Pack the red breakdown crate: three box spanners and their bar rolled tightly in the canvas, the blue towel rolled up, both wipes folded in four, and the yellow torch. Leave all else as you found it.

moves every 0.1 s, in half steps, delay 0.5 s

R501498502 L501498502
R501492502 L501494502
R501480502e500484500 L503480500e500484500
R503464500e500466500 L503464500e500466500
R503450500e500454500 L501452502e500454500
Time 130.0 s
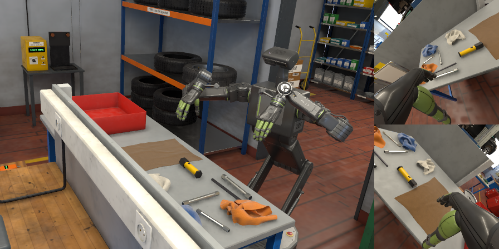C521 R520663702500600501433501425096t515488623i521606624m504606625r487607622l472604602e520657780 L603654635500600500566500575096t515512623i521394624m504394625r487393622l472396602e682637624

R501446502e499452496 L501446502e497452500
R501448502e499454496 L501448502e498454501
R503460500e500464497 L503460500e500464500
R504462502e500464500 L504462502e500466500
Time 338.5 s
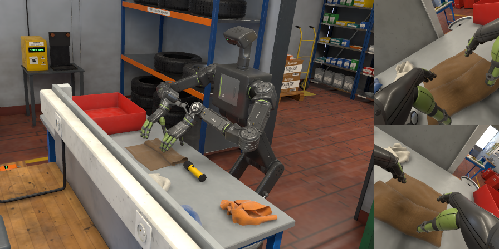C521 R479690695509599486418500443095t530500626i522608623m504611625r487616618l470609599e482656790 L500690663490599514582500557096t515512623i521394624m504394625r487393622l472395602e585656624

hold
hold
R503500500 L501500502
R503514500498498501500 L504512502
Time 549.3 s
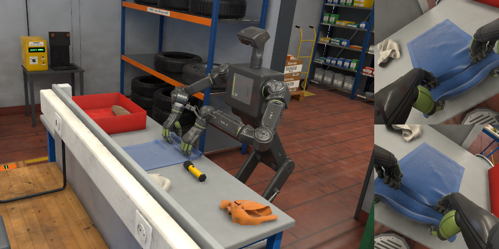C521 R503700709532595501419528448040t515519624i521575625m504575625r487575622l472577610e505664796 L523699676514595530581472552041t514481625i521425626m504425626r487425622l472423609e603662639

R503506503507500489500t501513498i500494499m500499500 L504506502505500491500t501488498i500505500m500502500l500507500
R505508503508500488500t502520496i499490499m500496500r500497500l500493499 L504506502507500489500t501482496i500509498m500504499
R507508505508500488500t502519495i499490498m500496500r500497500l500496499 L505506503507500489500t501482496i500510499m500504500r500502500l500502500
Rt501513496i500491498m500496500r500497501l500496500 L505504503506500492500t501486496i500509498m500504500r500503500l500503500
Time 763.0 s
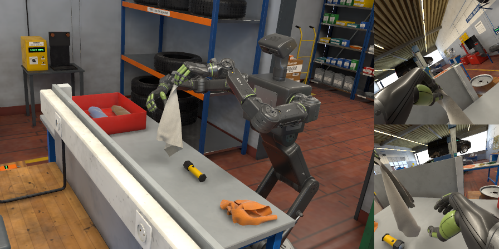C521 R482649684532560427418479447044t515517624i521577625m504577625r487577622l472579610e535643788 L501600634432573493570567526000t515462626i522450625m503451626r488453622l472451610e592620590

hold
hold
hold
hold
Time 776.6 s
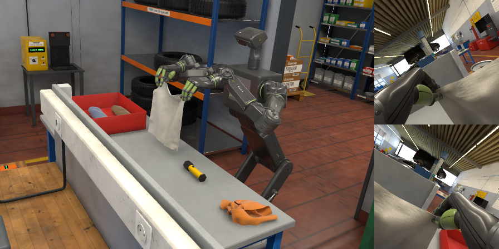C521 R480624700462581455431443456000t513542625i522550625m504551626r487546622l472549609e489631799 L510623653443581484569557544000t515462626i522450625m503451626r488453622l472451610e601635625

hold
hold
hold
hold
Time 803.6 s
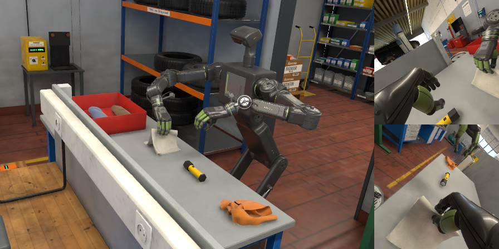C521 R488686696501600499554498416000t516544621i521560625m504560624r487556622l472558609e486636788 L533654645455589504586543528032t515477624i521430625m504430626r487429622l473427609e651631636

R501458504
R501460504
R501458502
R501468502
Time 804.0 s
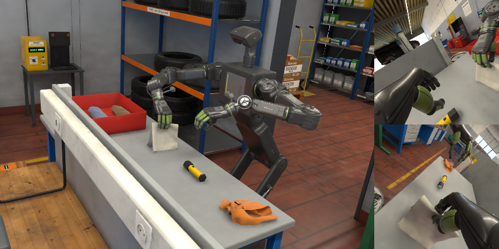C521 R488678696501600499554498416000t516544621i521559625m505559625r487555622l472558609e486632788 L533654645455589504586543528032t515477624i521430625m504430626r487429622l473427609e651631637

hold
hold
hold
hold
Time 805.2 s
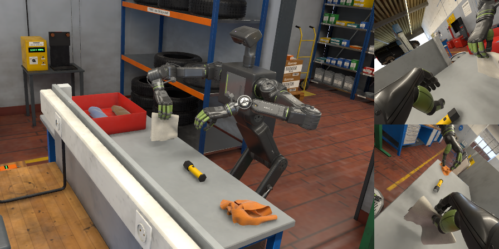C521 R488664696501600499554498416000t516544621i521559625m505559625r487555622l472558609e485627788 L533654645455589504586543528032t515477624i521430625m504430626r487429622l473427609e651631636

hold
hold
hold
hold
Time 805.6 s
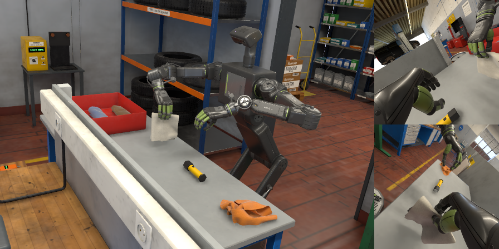C521 R488664696501600499554498416000t516544621i521559625m505559625r487555622l472558609e485627788 L533654645455589504586543528032t515477624i521430625m504430626r487429622l473427609e651631637

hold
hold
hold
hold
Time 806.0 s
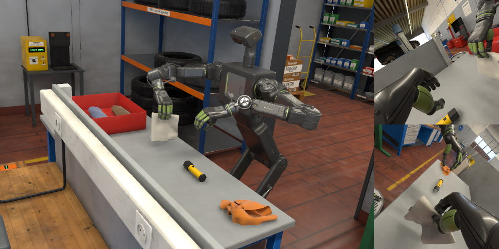C521 R488664696501600499554498416000t516544621i521559625m505559625r487555622l472558609e485627788 L533654645455589504586543528032t515477624i521430625m504430626r487429622l473427609e651631637

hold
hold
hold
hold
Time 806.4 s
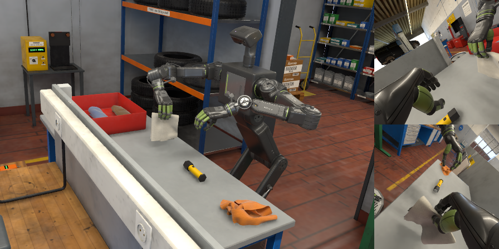C521 R488664696501600499554498416000t516544621i521559625m505559625r487555622l472558609e485627788 L533654645455589504586543528032t515477624i521430625m504430626r487429622l473427609e651631637

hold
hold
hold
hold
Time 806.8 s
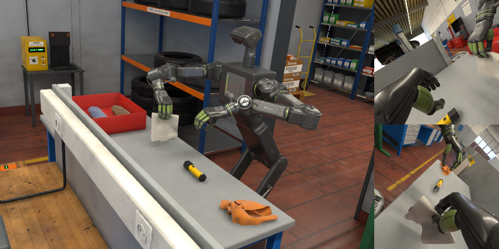C521 R488664696501600499554498416000t516544621i521559625m505559625r487555622l472558609e485627788 L533654645455589504586543528032t515477624i521430625m504430626r487429622l473427609e651631637

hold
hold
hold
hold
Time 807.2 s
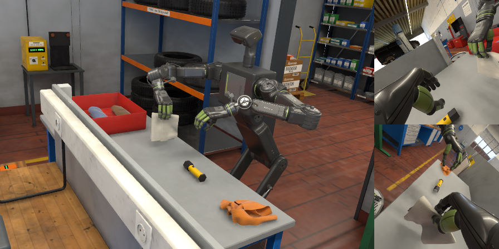C521 R488664696501600499554498416000t516544621i521559625m505559625r487555622l472558609e485627788 L533654645455589504586543528032t515477624i521430625m504430626r487429622l473427609e651631637

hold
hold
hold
R489482509494514499500e496488524 L489492509499502498500
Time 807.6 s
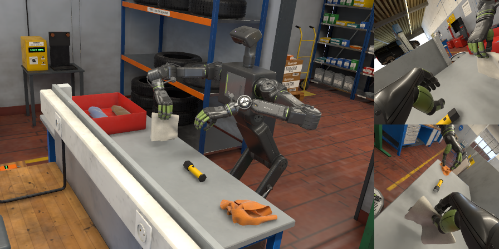C521 R488664696501600499554498416000t516544621i521559625m505559625r487555622l472558609e485627788 L533654645455589504586543528032t515477624i521430625m504430626r487429622l473427609e651631637

R477466516492528499500 L477490513499504498500
R470460520490534498500 L470488517500506500500
R471462518490534498500 L470488517
R471462518490534498500 L471488516498504501500
R473462517489532499500 L473488514498504501500
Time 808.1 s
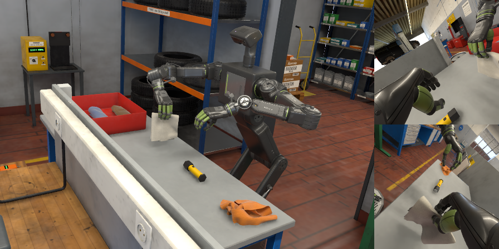C521 R488664696501600498553498415000t516544621i521559625m505559625r487555622l472558609e485627788 L533654645455589504586542528032t515477624i521430625m504430626r487429622l473427609e651631637

R473462517489532499500 L473490514500504500500
R473464517490534498500 L473488514500504500500
R471466518490534498500 L473488517500506500500
R468468518490532500500 L473490517
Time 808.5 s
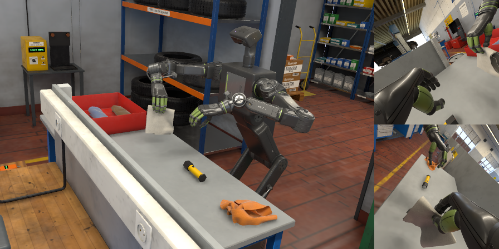C521 R482656699501600491530491405000t516544621i521559625m505560625r487555622l472558609e484623797 L527652648455589506587542525032t515477624i521430625m504430626r487429622l473427609e643634635

R464474519488532502500e504484533 L473492517500504500500
R460478520488532502500 L474492516502504499500
R458482521488532504500 L473492514502504499500
R457486520488532504500 L473494514502504499500
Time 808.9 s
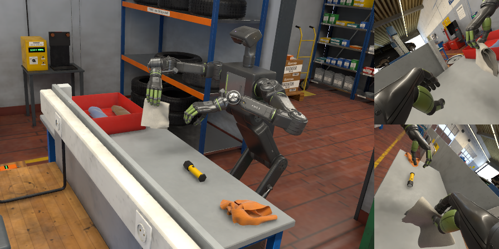C521 R475648702500599483505483402000t516544621i521559625m505560625r487555622l472558609e484621805 L520650651456589507588542521032t515477624i521430625m504430626r487429622l473427609e635637633

R454486519488534504500 L473494517502504499500
R453488518489534506500 L473492517502506499500e462496500
R451488519488532507500 L474492516502506499500
R451488519488532507500 L474494516502504499500
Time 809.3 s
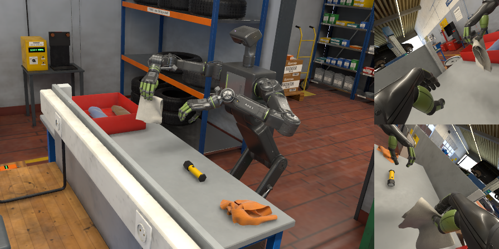C521 R466643706494597476481475405000t516544621i521559625m505560625r487555622l472558609e485617813 L514649654457590510589541519032t515477624i521430625m504430626r487429622l473427609e627639633

R452488521489534506500 L474494516500504497500
R454488519489534506500 L474492516502504499500
R453488518487534506500e500502500 L474494516502504499500
R456490515487530506500 L476496515502504499500
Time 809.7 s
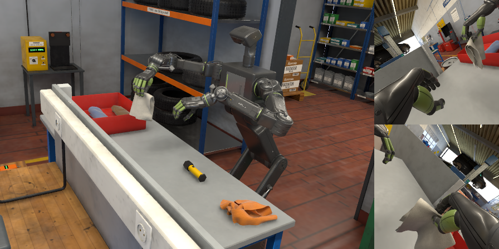C521 R457641709484594471462467414000t516544621i521559625m505560625r487555622l472558609e485617818 L508648657458590512590540516032t515477624i521430625m504430626r487429622l473427609e619639633

R473492511493520503500m500493497 L485496510
L498496504
Rl500499500
hold
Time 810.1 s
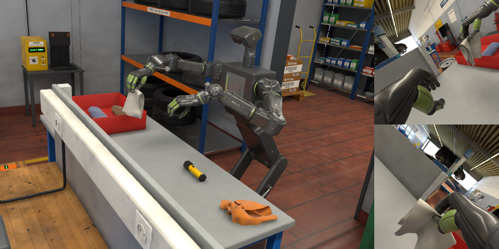C521 R444639713471590468442457431000t516544621i521559625m505560625r487555622l472558609e486619820 L502647660460590515591538514032t515477624i521430625m504430626r487429622l473427609e612639633

R503498500
hold
R502500499
L502498499
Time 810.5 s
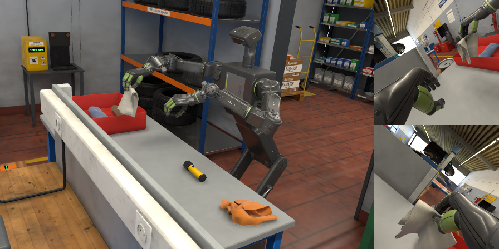C521 R439638715466588468435453441000t516544621i521559625m504560625r487555622l472558609e486619820 L499647662461591516592538512032t515477624i521430625m504430626r487429622l473427609e607640634

hold
R503498500 L503498500
hold
hold
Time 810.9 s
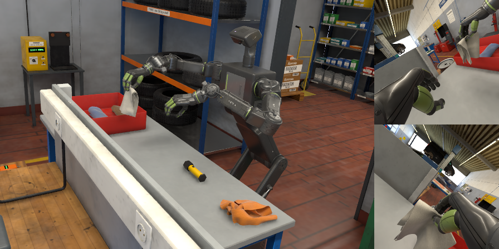C521 R439638715466588468435453440000t516544621i521559625m504560625r487555622l472557609e486619820 L499647662461590516592538512032t515477624i521430625m504430626r487429622l473427609e608640634

B500499500
B501494500
B503486500
B504476500
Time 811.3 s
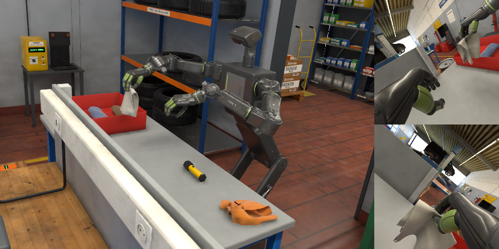C521 R439638715466588468435453440000t516544621i521559625m504560625r487555622l472557609e486619819 L499647661461590516592538512032t515477624i521430625m504430626r487429622l473427609e608640634

B505467500
B507460500
B508453500
B509448500
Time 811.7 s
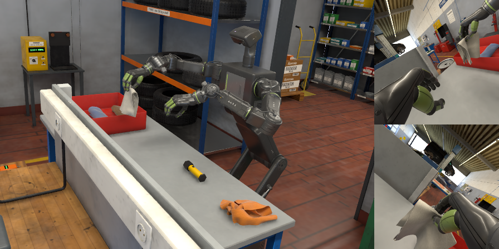C521 R438638715465588468435453440000t516544621i521559625m504560625r487555622l472557609e485619820 L498647662460590516592538513032t515477624i521430625m504430626r487429622l473427609e607640635

B510444501
B510440501
B510438500
B511437500
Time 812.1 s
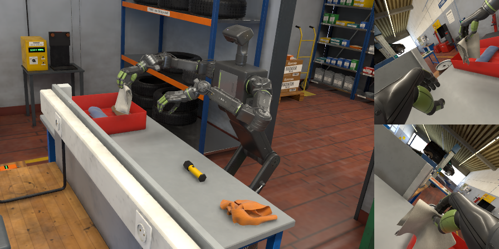C521 R427638727466588468435453440000t516544621i521559625m504560625r487555622l472557609e476619830 L487647674461590516592538512032t515477624i521430625m504430626r487429622l473427609e598640645

B511438500
B510440500
B509443500
B509448501
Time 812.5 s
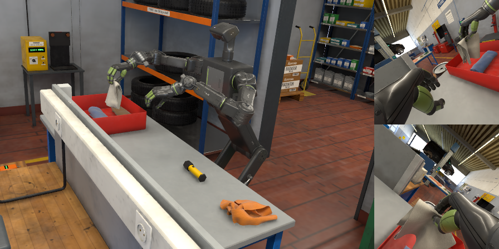C521 R410638746466588468435453440000t516544621i521559625m504560625r487555622l472557609e459619848 L470647692461590516592538513032t515477624i521430625m504430626r487429622l473427609e582640663

B508454500
B507460500
B506468500
B504476501
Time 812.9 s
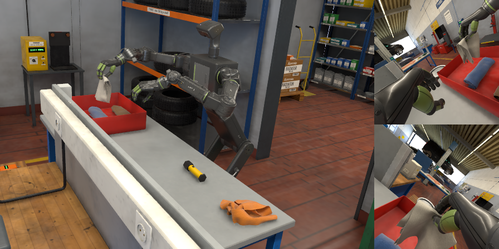C521 R391638767466588468435453440000t516544621i521559625m504560625r487555622l472557609e440619868 L451647713461591516592538513032t515477624i521430625m504430626r487429622l473427609e563640683

B502485500
R507496497501500502500 B501494500
hold
hold
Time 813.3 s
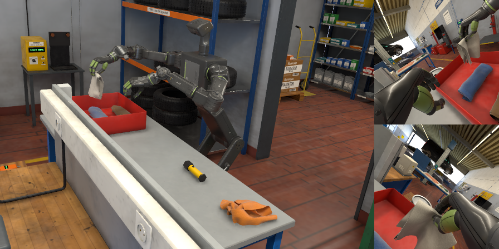C521 R378638781466588468435453440000t516544621i521559625m504560625r487555622l472557609e426619884 L438647728461591516592538513032t515477624i521430625m504430626r487429622l473427609e549640699

hold
hold
hold
hold
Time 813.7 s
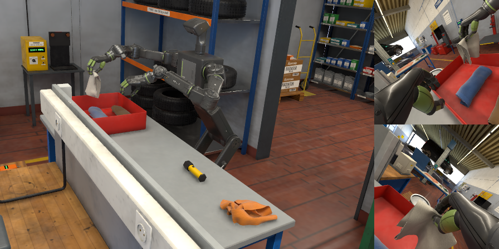C521 R374638785466588468435453440000t516544621i521559625m504560625r487555622l472557609e421619889 L435647732461591516592538513032t515477624i521430625m504430626r487429622l473427609e544640704

hold
hold
hold
hold
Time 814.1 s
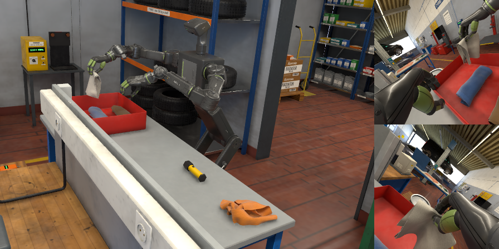C521 R375638784465588468435453440000t516544621i521559625m504560625r487555622l472557609e421619889 L435647731461590516592538513032t515477624i521430625m504430626r487429622l473427609e544640704

hold
hold
hold
hold
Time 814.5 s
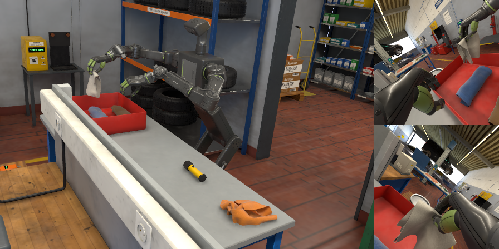C521 R375638785466588468435453440000t516544621i521559625m504560625r487555622l472557609e421619889 L435647732461590516592538513032t515477624i521430625m504430626r487429622l473427609e544640704

R482508494495498504500
R460518486494496508500
R451524484492494509500
R451522484489494509500
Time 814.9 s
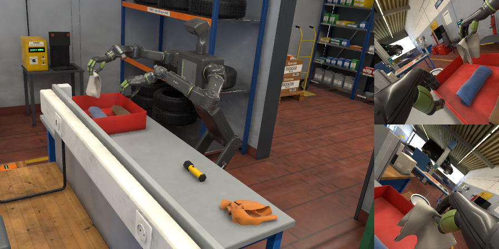C521 R374638785466588468435453440000t516544621i521559625m504560625r487555622l472557609e421619889 L435647732461590516592538513032t515477624i521430625m504430626r487429622l473427609e544640704

R452520485489496509500
R453520484490496510500
R456522484490496510500
R458524483489496509500
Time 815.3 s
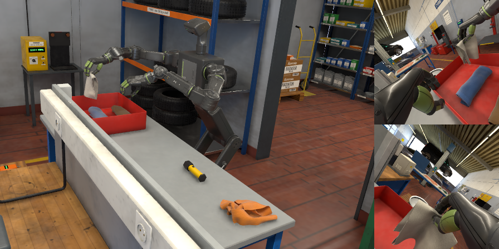C521 R369641782463586465438449440000t516544621i521559625m504560625r487555622l472557609e421621888 L435647731461590516592538513032t515477624i521430625m504430626r487429622l473427609e544640704

R460524486491496508500
R465528485492496509500
R470530486492498509500
R476530486492500506500
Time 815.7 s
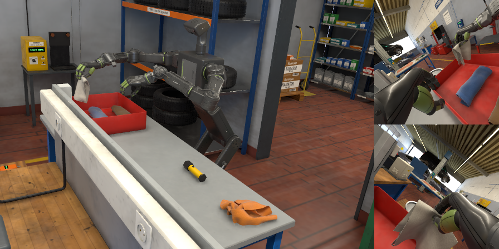C521 R357646778459581457444441442000t516544621i521559625m504560625r487555622l472557609e420627884 L435647732461591516592538513032t515477624i521430625m504430626r487429622l473427609e544640704

R479530486492500506500
R479532486492498506500
R479530486492500506500
R479526486494500508500
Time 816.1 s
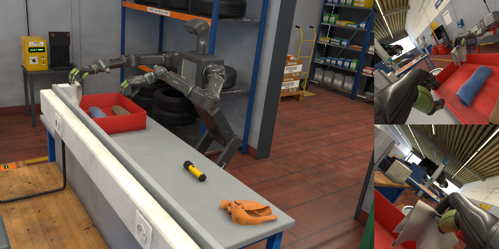C521 R348652774456575451450434444000t516544621i521559625m504560625r487555622l472557609e420632878 L435647731461591516592538513032t515477624i521430625m504430626r487429622l473427609e544640704

R481522487495500507500
R481516490494500505500
R483512488495502504500
R484508490495502504500t502517492
